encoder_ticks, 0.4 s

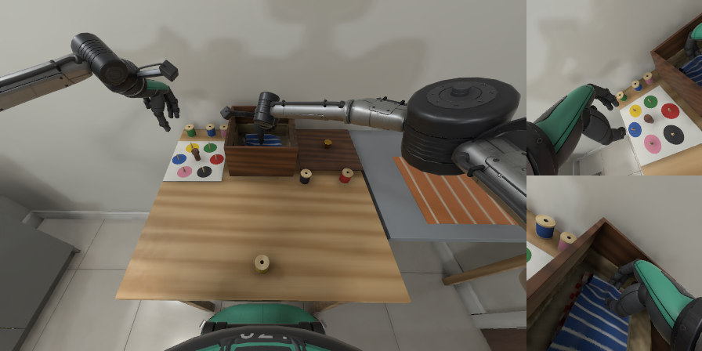R joints 92 9 -110 62 53 -51 76, 665 5 43, 8 0 -100, 100 -1 8, 23, tips 15 28 124, 23 65 125, 6 66 125, -10 41 64, -22 39 59. L joints 90 59 -84 98 62 -63 45, 595 259 164, -1 0 -100, -100 0 1, 44, tips 15 -18 125, 24 -76 126, 6 -77 125, -10 -40 66, -21 -39 59. Torso joints 254. Base. Head 0 45. Camera 130 0 500, 62 0 -78, 0 -100 0
3097,2146,794,2751,2647,1470,2917,23,15,28,124,23,65,125,6,66,125,-10,41,64,-22,39,59,3074,2720,1092,3165,2753,1329,2558,44,15,-18,125,24,-76,126,6,-77,125,-10,-40,66,-21,-39,59,254,0,0,2048,2047,2560

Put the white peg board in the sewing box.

3171,2177,817,2817,2731,1408,2873,23,15,28,124,23,65,125,6,66,125,-10,40,65,-21,39,59,3057,2708,1083,3163,2731,1342,2579,44,15,-18,125,24,-76,126,6,-76,125,-10,-40,66,-21,-39,59,254,0,0,2048,2047,2559
